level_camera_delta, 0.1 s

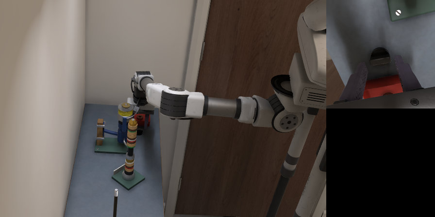R 17 1147 1538, 0 100 0, -100 0 -3, 45. Camera 1189, 6 56 82, 99 -10 0

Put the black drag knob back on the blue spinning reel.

R501516500500503500500
